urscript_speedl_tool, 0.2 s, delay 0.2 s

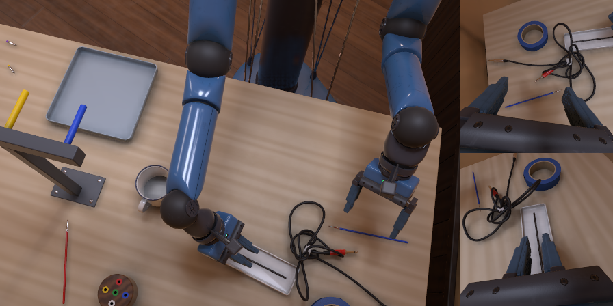R 45 931 101, 62 72 -31, -45 0 -89, 22. L 304 850 169, -16 79 -59, -76 28 58, 94. Base. Camera 1004, 0 94 35, 100 0 0

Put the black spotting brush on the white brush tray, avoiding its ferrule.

speedl(in_tool([0.035, -0.002, -0.083, -0.03, -0.01, -0.01]), a=5) # right
rq_move(65) # right
speedl(in_tool([0.000, 0.000, 0.000, 0.00, 0.00, 0.00]), a=5) # left
rq_move(0) # left
set_base([0.000, 0.000, 0.00])
